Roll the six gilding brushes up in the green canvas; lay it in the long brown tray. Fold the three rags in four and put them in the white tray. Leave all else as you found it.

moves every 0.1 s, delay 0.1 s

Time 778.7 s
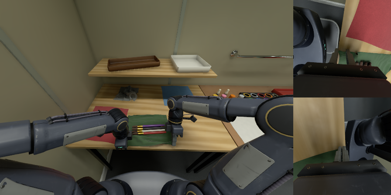C543 R535637304499588453499453412001e573543277 L471639305500600500495500600024e423539259 E500542

hold
L500500500
hold
hold
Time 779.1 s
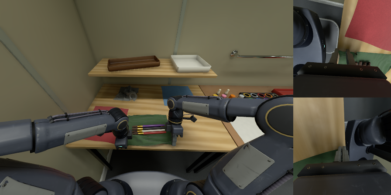C543 R535637304499588453499453412001e573543277 L471639306500600500495500600024e423539259 E500542

hold
L500500499500500500497
hold
L500501499
hold
L500501498500500500497
hold
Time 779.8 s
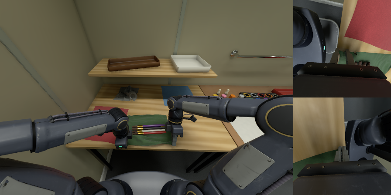C543 R535637304499588453499453412001e573543277 L471639306500600500495500600018e423539259 E500542

L500501499500500500497
hold
L500501499500500500497
hold
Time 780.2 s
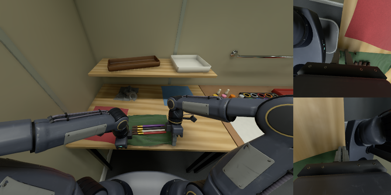C543 R535637304499588453499453412001e573543277 L471639306500600500495500600013e423539259 E500542

L499501498500500500497
hold
L500501499500500500497
L500501499
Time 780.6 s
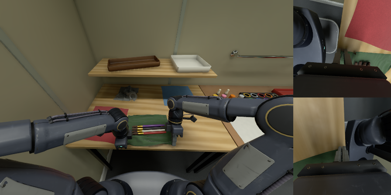C543 R535637304499588453499453412001e573543277 L471639305500600500495500600005e423539259 E500542

L500501499500500500497
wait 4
L500501498500500500507
hold
hold
hold
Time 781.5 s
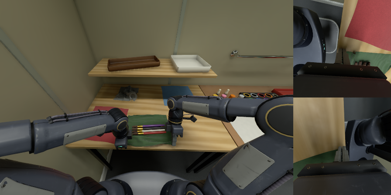C543 R535637304499588453499453412001e573543277 L471639305500600500495500600002e423539259 E500542

hold
hold
hold
R500498499501499500500 L500499499499500500506
R500497500501498500500 L500497498
